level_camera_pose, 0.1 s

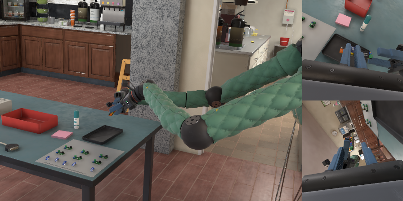R -148 539 1652, -17 4 -98, 18 98 1, 44. L -157 520 1577, -80 58 17, 17 -6 98, 11. Camera 667, 2 28 96, 100 -6 0
R463635663483504402518598501044 L461630644420558517517494598011

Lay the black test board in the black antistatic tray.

R464635670483504402518598500044 L458634644420555523524496597000
